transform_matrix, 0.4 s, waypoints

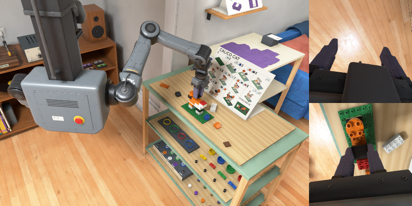R 306 -614 913, 0 -1 -100, 64 -77 0, 31. L 534 176 602, 0 0 -100, 0 -100 0, 94. Base. Camera -851 -429 1755, 78 5 -62, 8 -100 2
right matrix: 0.771 0.637 -0.003 0.306 0.637 -0.771 -0.005 -0.614 -0.005 0.002 -1.000 0.913; gripper: 0.031
left matrix: 1.000 0.000 0.000 0.534 0.000 -1.000 0.000 0.176 0.000 0.000 -1.000 0.602; gripper: 0.094
base: 0.000 0.000 0.000

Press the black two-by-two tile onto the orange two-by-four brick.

right matrix: 0.771 0.637 -0.006 0.305 0.637 -0.771 -0.004 -0.614 -0.007 0.000 -1.000 0.906; gripper: 0.019
left matrix: 1.000 0.000 0.000 0.534 0.000 -1.000 0.000 0.176 0.000 0.000 -1.000 0.603
